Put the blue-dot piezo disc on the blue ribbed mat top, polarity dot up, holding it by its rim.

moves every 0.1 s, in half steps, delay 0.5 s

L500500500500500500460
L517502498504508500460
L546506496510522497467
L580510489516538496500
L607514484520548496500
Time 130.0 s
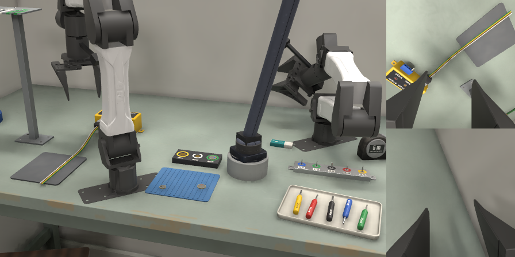C523 R556603585446556563534447577075 L427595524501600499410501456075

L620518479525554496500
L626522477524558494500
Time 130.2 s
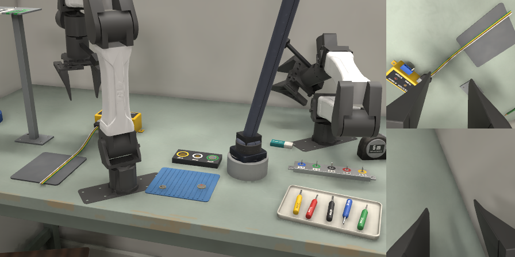C523 R556603585446556563534447577075 L427595524501600499410501456052

L626526477524558494500
L624528477523556497500
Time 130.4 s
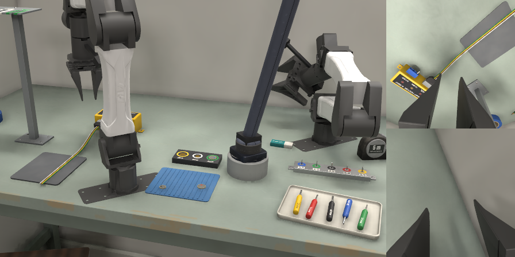C523 R556603585446556562534447577075 L432596523502600502407503464031

L625530479525556496500
L623532480523554497500
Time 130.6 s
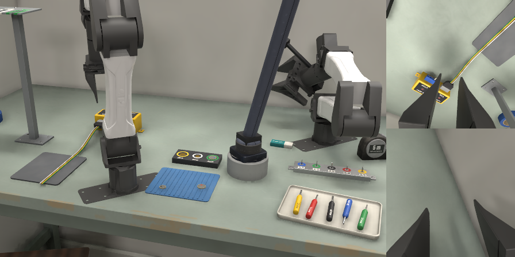C523 R556603585446556563534447577075 L446598522505599511401507486031

L625538475523554497500
L624544469521554498500
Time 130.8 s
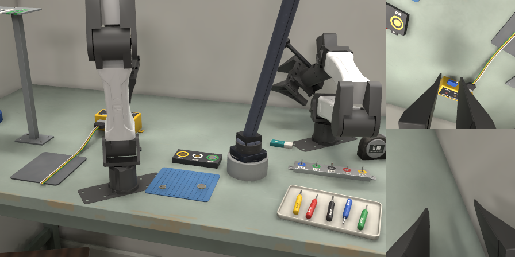C523 R556603585446556563534447577075 L455599520509598517400509502031

L612548468520550499500
L596550472518544500500
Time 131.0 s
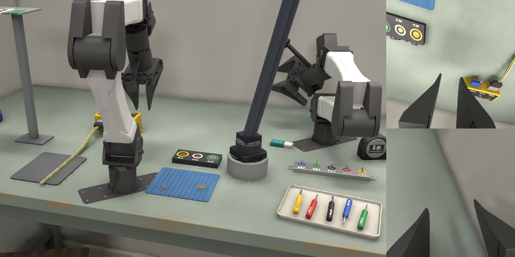C523 R556603585446556563534447577075 L467602518514596523403509523031

L575550479514534501500
L553544488510524502500
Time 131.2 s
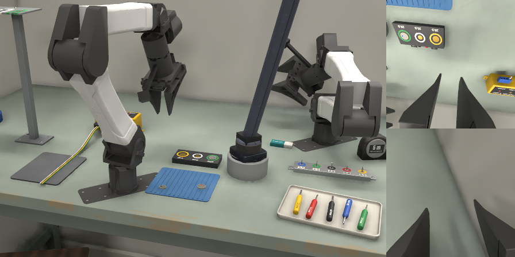C523 R556603585446556563534447577075 L482606516522593528412507546031

L529530496505514502500
L511518499
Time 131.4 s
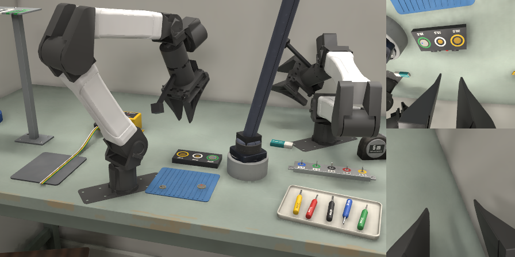C523 R556603585446556563534447577075 L491609514528591530419506558031

hold
hold
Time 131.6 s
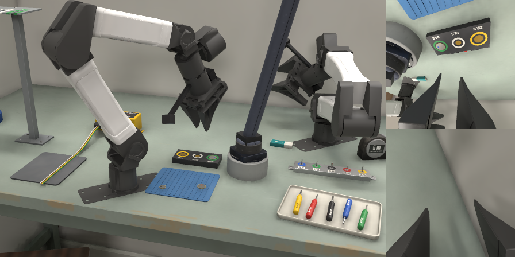C523 R556603585446556563534447577075 L501613511533589531428502569031

L499510498
L498524496498500501500
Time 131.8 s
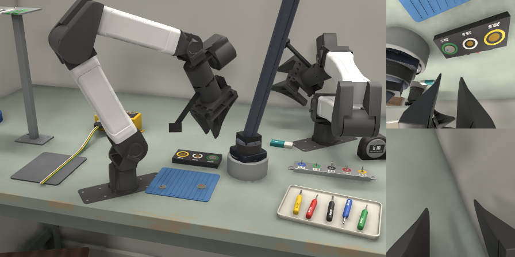C523 R556603585446556563534447577075 L505617510535588531433500574031

L497540495493500499500
L496548493491500500500
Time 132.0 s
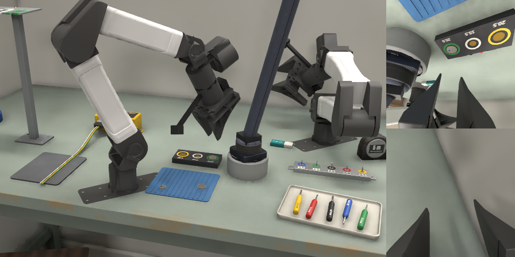C523 R556603585446556563534447577075 L506618510535588531434500575031

L498548496493500499500
L499542498
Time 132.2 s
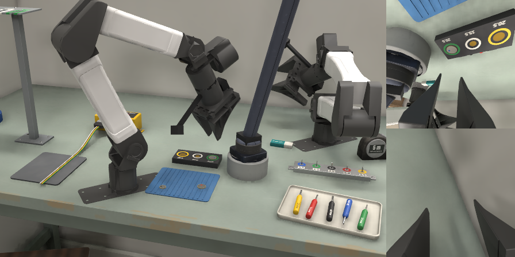C523 R556603585446556563534447577075 L506618510535588531434500575031

L499534498
L499522498
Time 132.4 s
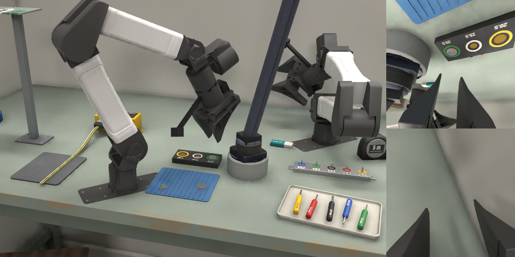C523 R556603585446556562534447577075 L506620510535588530434501575031

hold
hold
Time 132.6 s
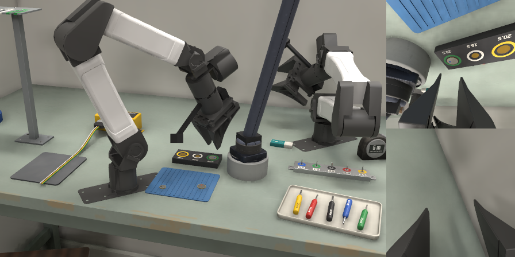C523 R556603585446556562534447577075 L506625509536589527434504575031

hold
L498508501496500502500
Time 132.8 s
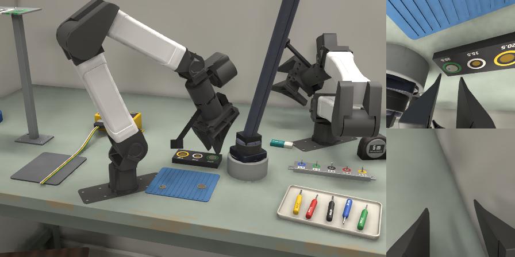C523 R556603585446556563534447577075 L506628509536589527434504575031

L496510502496498502500
L498512501496498502500
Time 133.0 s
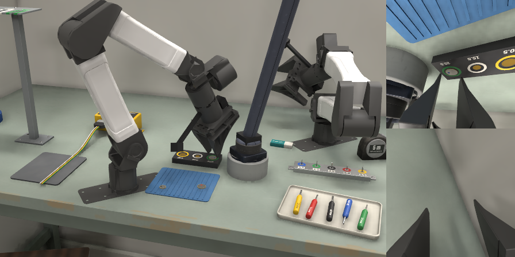C523 R556603585446556563534447577075 L506629509536589527434504575031

L500510500496500502500
hold
hold
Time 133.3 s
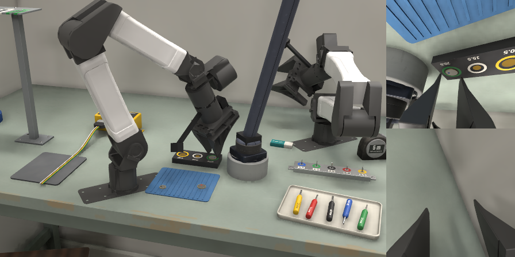C523 R556603585446556563534447577075 L506629509536589527434504575031

L493512495496500505486
L485514490495500507500
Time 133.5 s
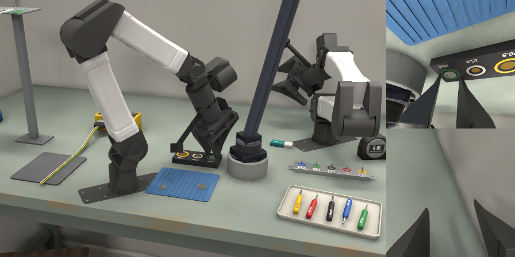C523 R556603585446556562534447577075 L506630509535590526433504574031

L482516491
hold
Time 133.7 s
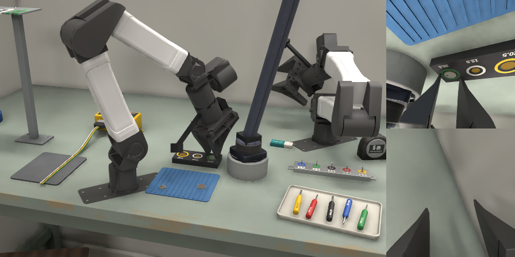C523 R556603585446556563534447577075 L506630509535590526433504574031

L484516491496500509497
hold
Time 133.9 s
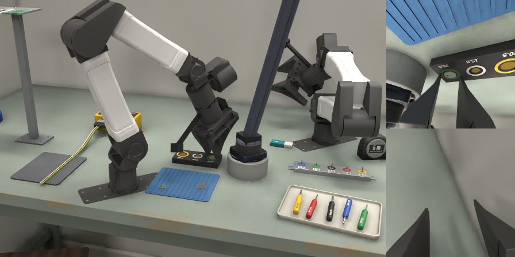C523 R556603585446556563534447577075 L506630509535590525433505574019

hold
L494502497499500503500
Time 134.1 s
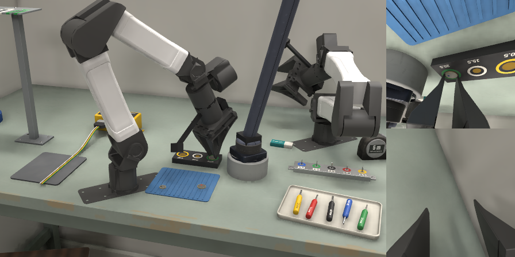C523 R556603585446556563534447577075 L506630509535590525433505574019

L503490501503500496500
L504488503504500495500
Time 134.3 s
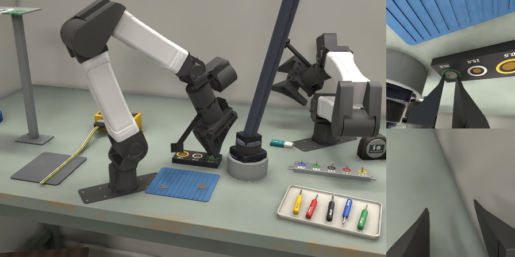C523 R556603585446556562534447577075 L506630509535590525434505575019

hold
L501496502
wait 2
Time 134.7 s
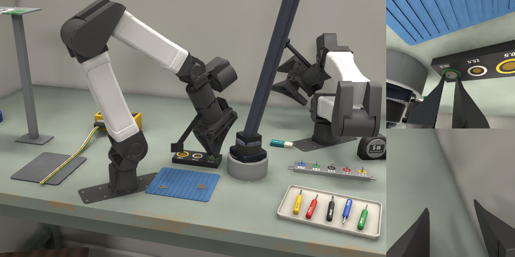C523 R556603585446556563534447577075 L506630509535590525434505575019

L501494502500500500515
L502490504502500499500
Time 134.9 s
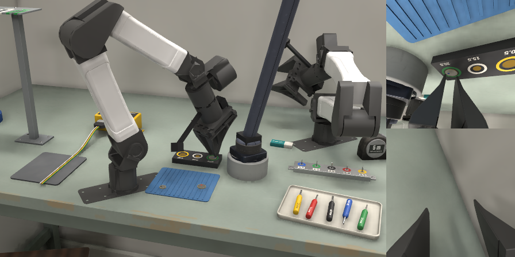C523 R556603585446556563534447577075 L506629509537589526434505575016

L502486504
L503488505503500501500
L500498504
L497508504501500502500
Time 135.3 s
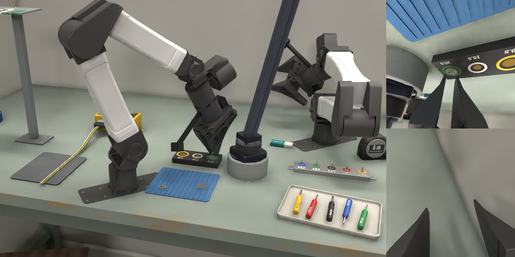C523 R556603585446556563534447577075 L507629509537589526434505575016

L498512501501502502500
hold
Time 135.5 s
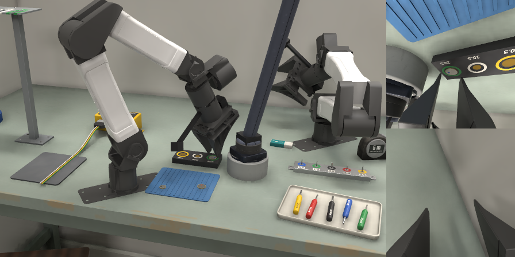C523 R556603585446556563534447577075 L506629509537589526434505575031

hold
L495506498
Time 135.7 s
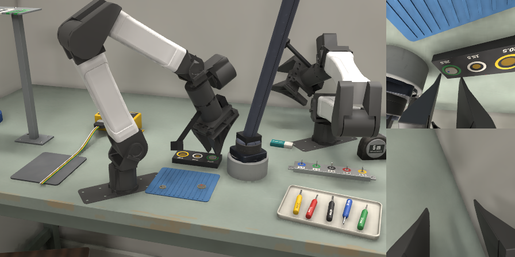C523 R556603585446556563534447577075 L506628509536589526434505575031

hold
L492510498498500505500
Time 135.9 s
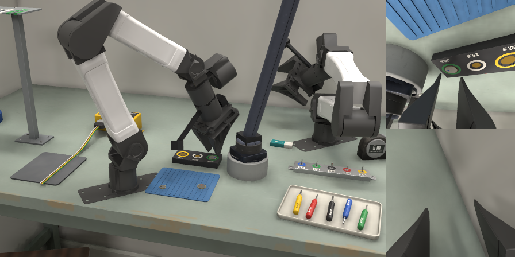C523 R556603585446556563534447577075 L507628510537589527434505575031

L489512497
L488514495497500506500
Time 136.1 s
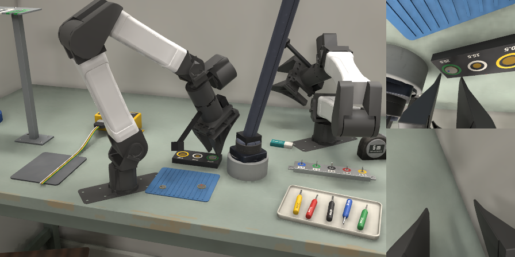C523 R556603585446556562534447577075 L507629510537589527434504575031

L492514493
L493512495498502505500
hold
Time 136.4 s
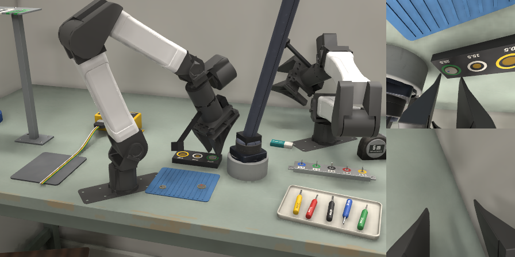C523 R556603585446556563534447577075 L507629510537589527434504575031

hold
L487512493497500506486
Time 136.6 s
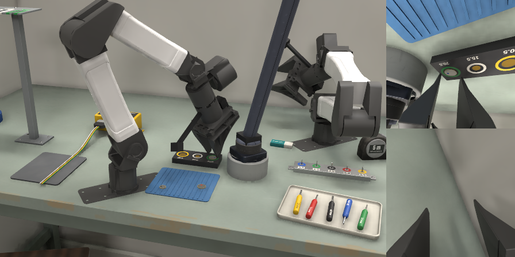C523 R556603585446556562534447577075 L506630510535590526434504575031

L483516489495500507500
L481516490496500509500
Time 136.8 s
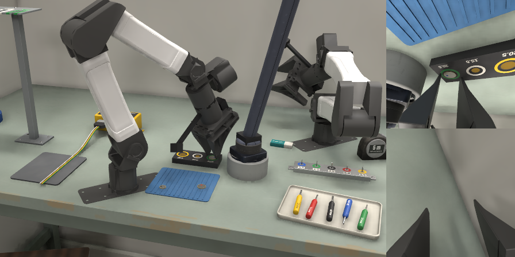C523 R556603585446556562534447577075 L506630509535590526434504575031

L481516490496500509497
L481516490496500509497
hold
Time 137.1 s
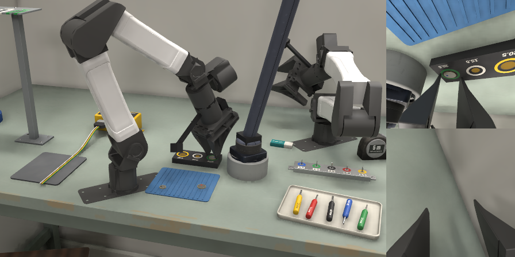C523 R556603585446556563534447577075 L506630509535590526434504575019

hold
L493502495499500503500
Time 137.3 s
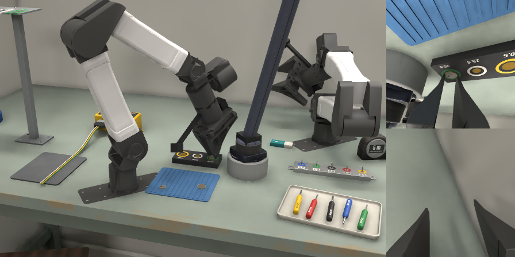C523 R556603585446556562534447577075 L506630509535590525434505575019

L502488499501500497500
L501476497
L496466493503502501500
L492456481502498504500
L488456465500492504500
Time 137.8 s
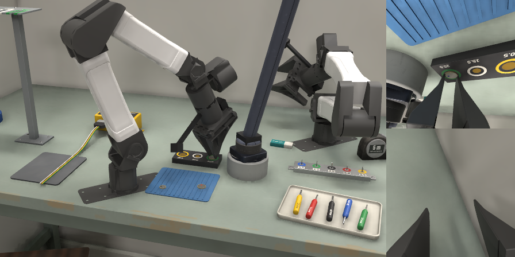C523 R556603585446556563534447577075 L506630509535590525434505575019

L478470441499490507500
L467488425500492509500
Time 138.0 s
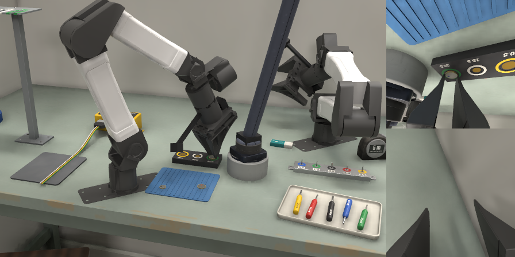C523 R556603585446556563534447577075 L506630509536590525434505575019

L468510426
L470528439503498501500
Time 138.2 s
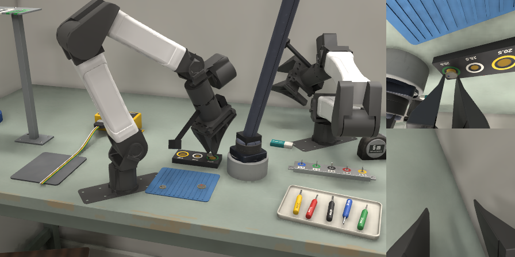C523 R556603585446556563534447577075 L504626507534591525434504575019

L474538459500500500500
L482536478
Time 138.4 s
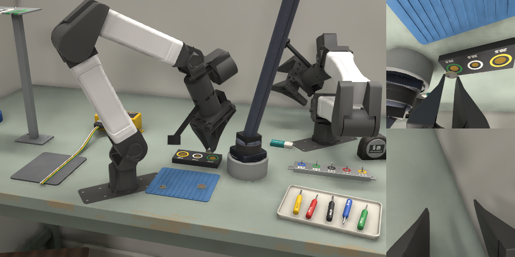C523 R556603585446556563534447577075 L503623503532591526432503573019

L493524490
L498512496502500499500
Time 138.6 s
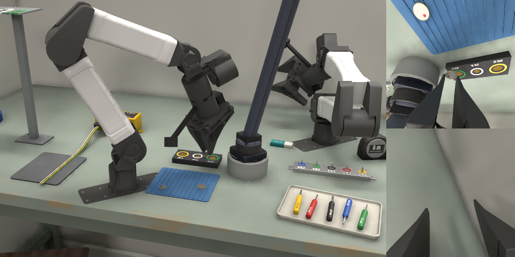C523 R556603585446556563534447577075 L500622496529592526431501572019

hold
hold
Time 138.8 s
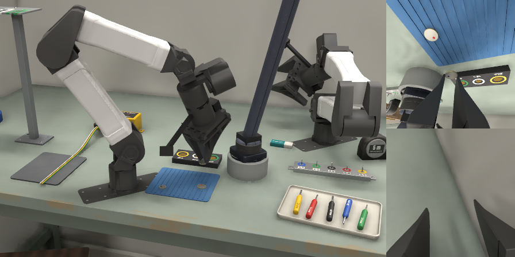C523 R556603585446556562534447577075 L498625490529592527431501572019

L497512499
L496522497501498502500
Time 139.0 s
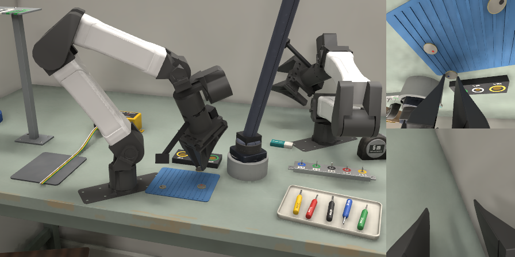C523 R556603585446556562534447577075 L496629488529592526431502572019

L496524497
L500518500501500502500
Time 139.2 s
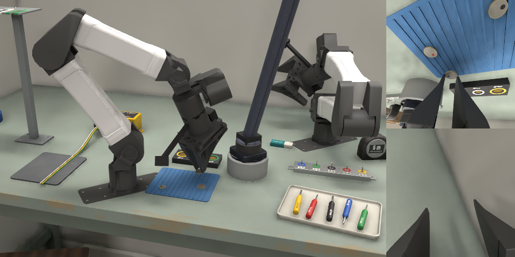C523 R556603585446556563534447577075 L496629488530592526431502573019

L500514500
R500500500 L500514500
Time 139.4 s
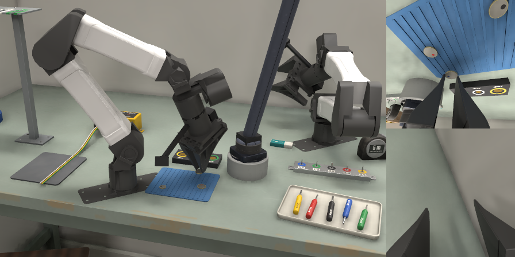C523 R556603585446556563534447577075 L496629488530592526431502573019

L500512500
hold
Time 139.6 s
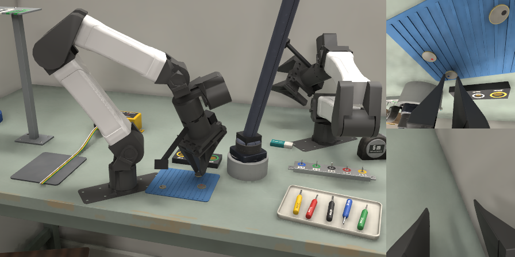C523 R556603585446556563534447577075 L496632488529592526431501572019

hold
L500512500501500502517
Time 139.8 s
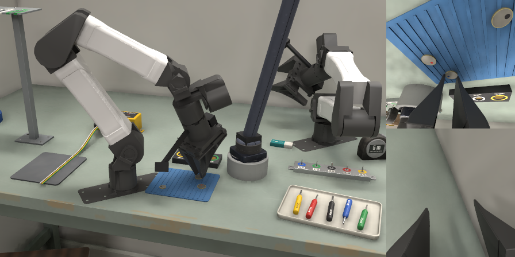C523 R556603585446556563534447577075 L496633488529592526431501572019

hold
hold
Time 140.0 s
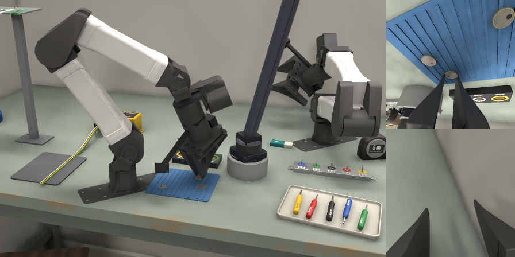C523 R556603585446556562534447577075 L496633488529592526431501572019

hold
L507502492495500496500
L509486491
L507462487497500495500
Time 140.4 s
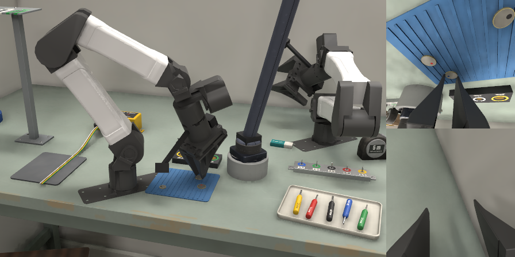C523 R556603585446556562534447577075 L496633488529592526431501572021

L502432483
L499410480
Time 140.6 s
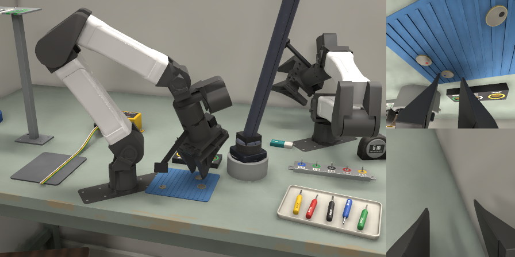C523 R556603585446556562534447577075 L495633489527592528431498572036

L490400481
L482410483
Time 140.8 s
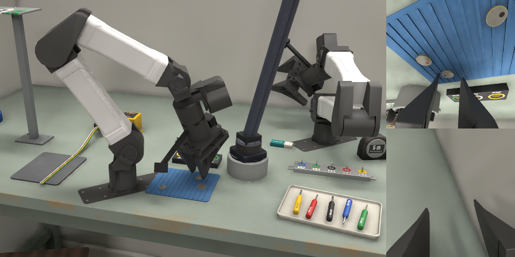C523 R556603585446556562534447577075 L495632488527592528431499572036

L479426486
L483450493
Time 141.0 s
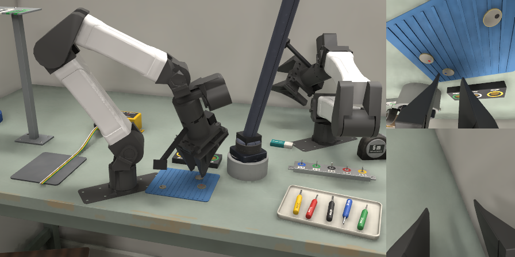C523 R556603585446556562534447577075 L495629487527592527431499572036

L492472498
hold
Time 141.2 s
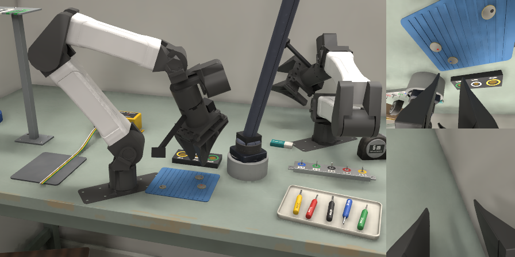C523 R556603585446556562534447577075 L495620485529592527431501572036

hold
hold
